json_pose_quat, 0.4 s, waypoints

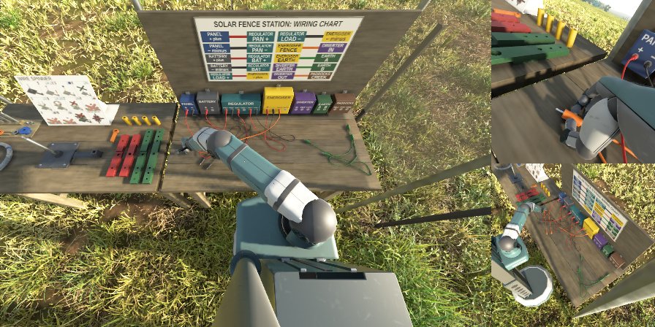R 533 558 -2, -14 32 -94, 92 39 0, 0, tips 18 35 105, 19 56 107, 6 44 69. Base. Head 0 64. Camera 2 174 896, 44 0 -90, 0 -100 0
{"arm": {"position": [0.533, 0.558, -0.002], "rotation": [0.146, -0.545, -0.820, -0.095], "gripper": 0.000, "thumb": [0.018, 0.035, 0.105], "index": [0.019, 0.056, 0.107], "middle": [0.006, 0.044, 0.069]}, "base": [0.000, 0.000, 0.000], "head": [0.001, 1.116]}

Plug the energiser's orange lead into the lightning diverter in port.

{"arm": {"position": [0.505, 0.517, 0.047], "rotation": [0.157, -0.563, -0.806, -0.098], "thumb": [0.020, 0.047, 0.099], "index": [0.022, 0.043, 0.099], "middle": [0.006, 0.044, 0.064]}}
